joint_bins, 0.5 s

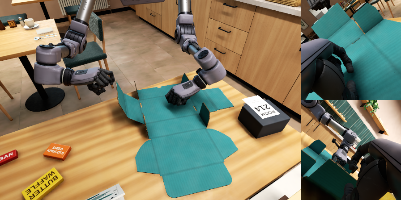R joints 30 27 79 99 -94 -77, 548 -239 136, 14 58 -80, 0 81 59, 15, tips 16 26 108, 23 68 110, 5 43 75, -11 40 66, -27 37 60. L joints 34 -8 64 47 -91 -81, 566 31 6, 2 -29 -96, -1 96 -29, 6, tips 16 -31 106, 22 -61 109, 5 -44 74, -11 -40 66, -27 -38 60. Torso joints 438. Base. Camera 1144 -178 567, -74 13 -66, 20 98 -4

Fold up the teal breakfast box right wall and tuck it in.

129 110 153 91 108 160 39 128 128 128 128 128 128 128 128 128 128 128 128 128 128 128 129 124 139 124 123 143 33 128 128 128 128 128 128 128 128 128 128 128 128 128 128 128 128 128 128 128
